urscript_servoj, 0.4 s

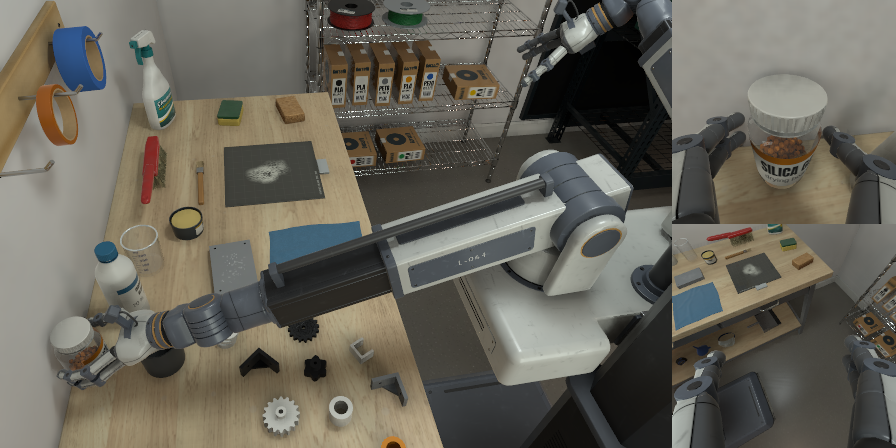R joints -3 112 9 37 -89 35, 516 6 316, 28 62 -73, 91 -41 0, 126, tips 0 -75 146, 12 74 147, -12 74 147. L joints 92 74 167 59 -13 28, 71 957 76, 16 91 -38, 99 -17 1, 86, tips 0 52 146, 12 -51 147, -12 -51 147. Torso joints 702. Camera -424 639 817, 69 -15 -70, -18 -98 4
servoj([-0.0605, 1.9612, 0.009, 0.6455, -1.5521, 0.6096]) # right
rq_move(0) # right
set_thumb([0.000, -0.075, 0.146]) # right
set_index([0.012, 0.074, 0.147]) # right
set_middle([-0.012, 0.074, 0.147]) # right
servoj([1.6032, 1.2910, 0.167, 1.0275, -0.2234, 0.4810]) # left
rq_move(82) # left
set_thumb([0.000, 0.052, 0.146]) # left
set_index([0.012, -0.051, 0.147]) # left
set_middle([-0.012, -0.051, 0.147]) # left
set_torso([0.702])

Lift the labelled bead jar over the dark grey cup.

servoj([1.6019, 1.2883, 0.169, 1.0311, -0.2206, 0.4767]) # left
